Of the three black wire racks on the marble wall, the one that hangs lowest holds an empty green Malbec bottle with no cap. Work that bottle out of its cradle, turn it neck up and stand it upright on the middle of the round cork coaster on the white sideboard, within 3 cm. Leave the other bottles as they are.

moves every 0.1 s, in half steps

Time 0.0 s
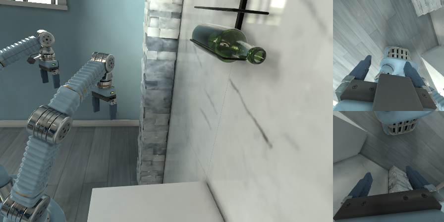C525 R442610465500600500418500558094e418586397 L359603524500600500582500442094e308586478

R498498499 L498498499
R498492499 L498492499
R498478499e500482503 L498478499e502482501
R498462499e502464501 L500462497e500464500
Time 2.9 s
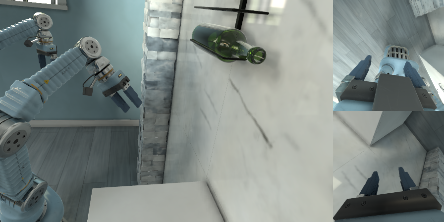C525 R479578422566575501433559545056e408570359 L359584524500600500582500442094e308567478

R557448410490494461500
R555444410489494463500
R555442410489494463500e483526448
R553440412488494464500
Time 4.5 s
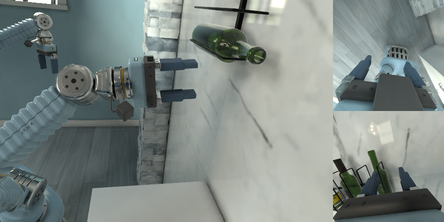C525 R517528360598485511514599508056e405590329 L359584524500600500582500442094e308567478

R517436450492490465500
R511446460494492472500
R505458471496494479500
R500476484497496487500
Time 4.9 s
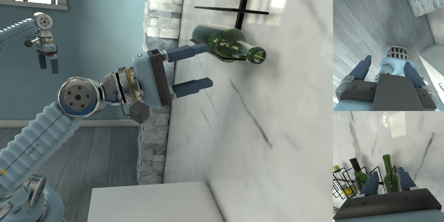C525 R520519352594469516531595504056e413595327 L359584524500600500582500442094e308567478

R497488495
hold
hold
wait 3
R494492501
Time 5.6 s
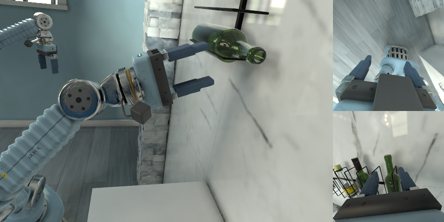C525 R520519352593468517532595504056e413596326 L359584524500600500582500442094e308567478

hold
R494492501
hold
hold
R509492502
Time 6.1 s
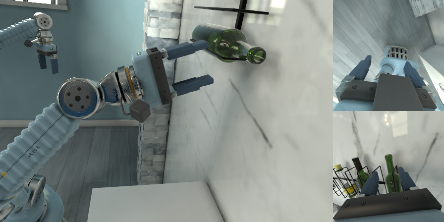C525 R520518352593468517532595504056e413596326 L359584524500600500582500442094e308567478

R525490505
R542484508
R552482509
R556478510
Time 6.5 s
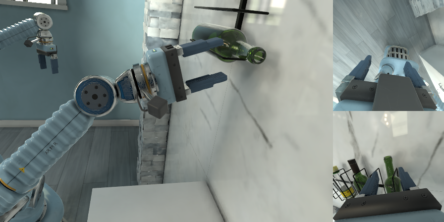C525 R526517353593468517532595504056e420594331 L359584524500600500582500442094e308567478

R558476508
R555476508
R549478509500502500500
R538482507
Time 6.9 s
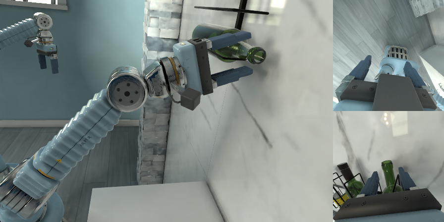C525 R539513355593468517532595504056e432591342 L359584524500600500582500442094e308567478

R525486505
R513490500
hold
hold
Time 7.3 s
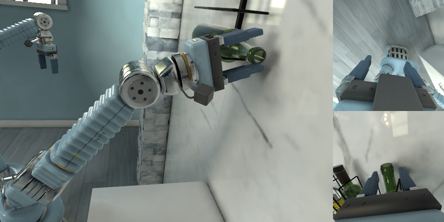C525 R543511356593468517532595504056e437590348 L359584524500600500582500442094e308567478

hold
hold
R497496500500500500460
R497496500500500500460
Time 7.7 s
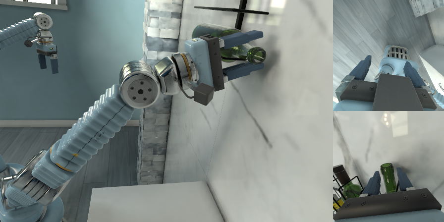C525 R543511356593468517531595504039e437590348 L359584524500600500582500442094e308567478

R497496500500500500460
R496496499500500500468
R496494499
R496486499503500500500
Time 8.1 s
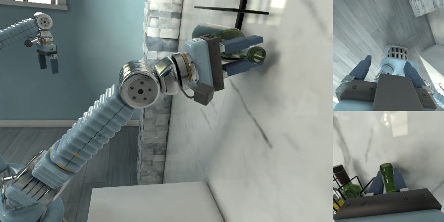C525 R543511356593469517531595504029e437590348 L359584524500600500582500442094e308567478

R494476498504500501500
R490470500509500502500
R486470499510500503500
R477472497
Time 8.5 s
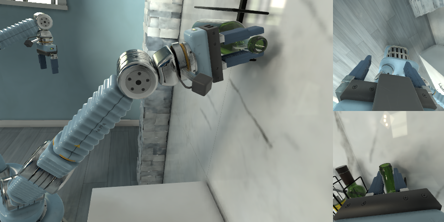C525 R542507356594469516530595507029e438587353 L359584524500600500582500442094e308567478

R471478495506498505500
R464486491505500509500
R457490493506500515500
R454496491505500517500
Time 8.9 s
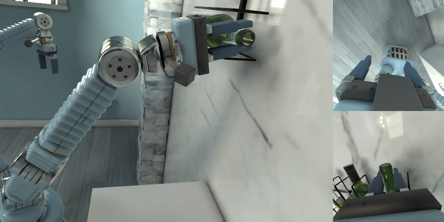C525 R535505354596476516523597507029e433584353 L359584524500600500582500442094e308567478

R451496491503498518500
R451498491502500517500
R449498490502500517500
R456502488499502514500
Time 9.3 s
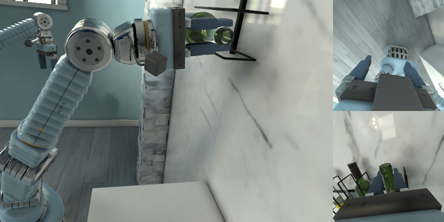C525 R525506353598487517512599505029e427581352 L359584524500600500582500442094e308567478

R466504488493502512500
R477510484485504509500
R484514482477506507500
R489520476472508503500
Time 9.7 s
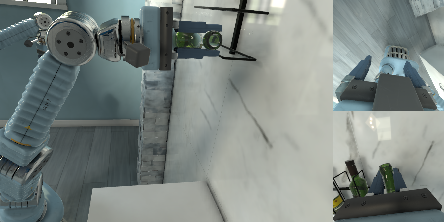C525 R521509350599496515506599488029e424580351 L359584524500600500582500442094e308567478

R492524475469508500500
R494528472467508499500e489526453
R495530471468506498500e491530451
R498532468468506498500e488532454
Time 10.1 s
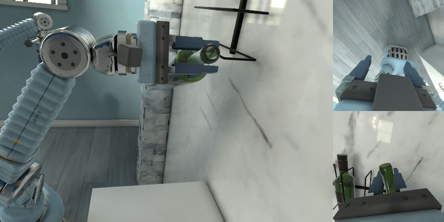C525 R521516344599498511506593462029e421584342 L359584524500600500582500442094e308567478

R498534465467506496500e484530456
R499534466466506498500
R501536464466506498500
R503536464466506498500
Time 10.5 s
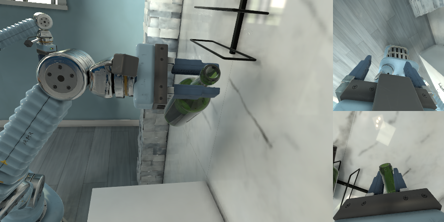C525 R522524337600498507505578438029e418590334 L359584524500600500582500442094e308567478

R503536464466506498500
R505536465464506499500
R505534465464506499500
R506532467464508499500
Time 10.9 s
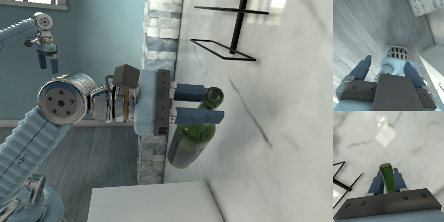C525 R523532330600499502502558418029e416595328 L359584524500600500582500442094e308567478

R506532467464508499500
R505530471463506501500
R505530471465506502500e495524483
R506528474465506502500e496520486
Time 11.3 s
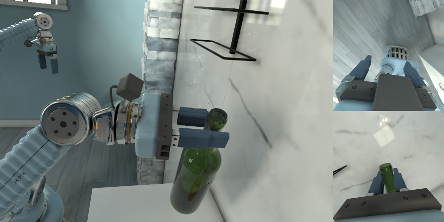C525 R525540324600500497497533406029e414599324 L359584524500600500582500442094e308567478

R506528474463508501500e494520485
R505526478463508501500
R505528481468506502500
R504538483477504502500
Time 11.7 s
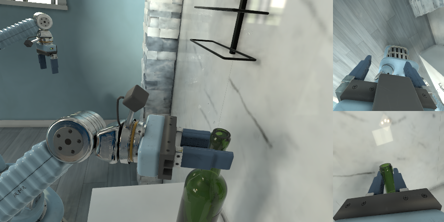C525 R527546320600500492492508401029e412602321 L359584524500600500582500442094e308567478

R503544484486502501500
R502540488
R499530494497500500500
R497514500
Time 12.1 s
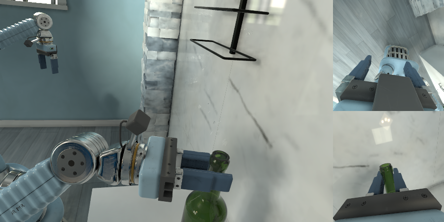C525 R528555318600500491491504400029e409607318 L359584523500600500582500442094e308567478

R497502500
hold
hold
R497494500498500499500
R497496500
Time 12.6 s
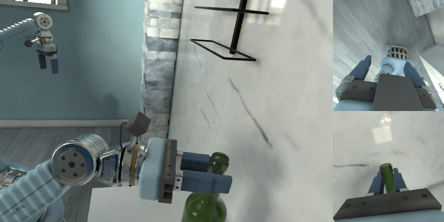C525 R528555318600500491491503400029e409607318 L359584524500600500582500442094e308567478

R496500499
R496502499
R496504499
R496506499
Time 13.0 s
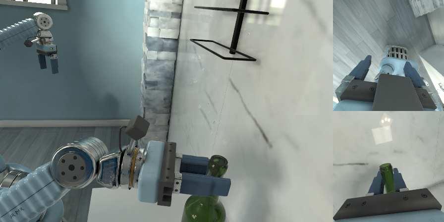C525 R527557318600500491491503400029e408608317 L359584524500600500582500442094e308567478

R496506499
R497506500e502510494
R499506502e504510495
R497506500
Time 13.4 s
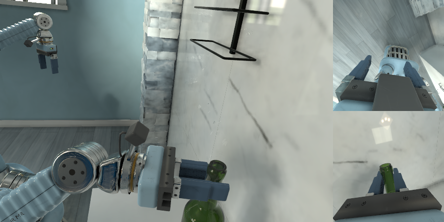C525 R528559318600500491491503400029e408610316 L359584523500600500582500442094e308567478

R497506500
R497494500
hold
R500494500
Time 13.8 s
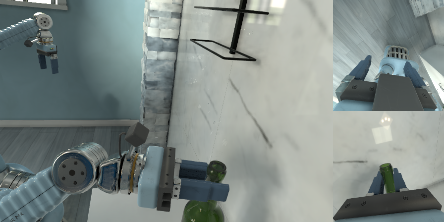C525 R527559318600500491491503400029e407610316 L359584523500600500582500442094e308567478

hold
hold
hold
R497496500498500499532
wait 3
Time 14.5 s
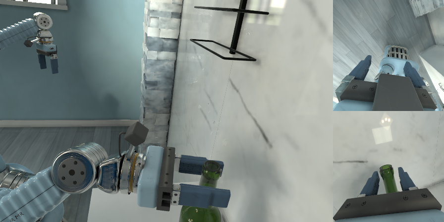C525 R527559318600499491491502400060e407610316 L359584524500600500582500442094e308567478

hold
hold
R493496499
R476496501
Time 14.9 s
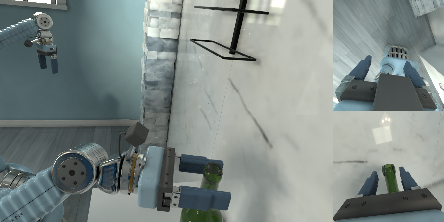C525 R527559318600499491491502400061e407610316 L359584524500600500582500442094e308567478

R456496503
R431496506
R411496508e433514484
R401496508e427520485
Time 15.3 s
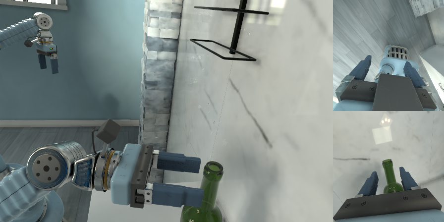C525 R518559319600499491491502400061e397611313 L359584524500600500582500442094e308567478

R404496507e430520487
R417496507e442516492
R437496505e457512496
R466498504e478508498
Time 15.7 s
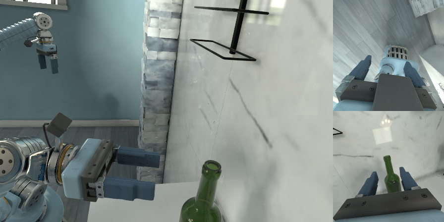C525 R499559320600499491491502400061e385615311 L359584523500600500582500442094e308567478

hold
hold
hold
R497496500
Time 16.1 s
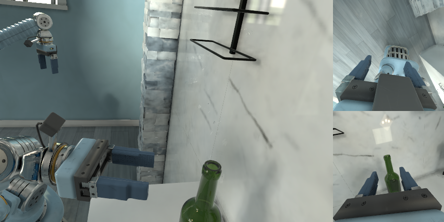C525 R498559320600499491491502400061e384615311 L359584523500600500582500442094e308567478

hold
hold
hold
hold
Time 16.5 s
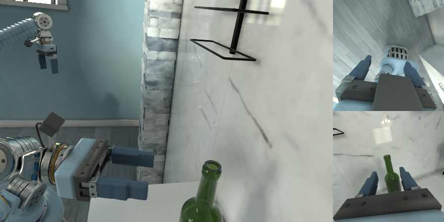C525 R497559320600499491491502400061e384615311 L359584523500600500582500442094e308567478

done
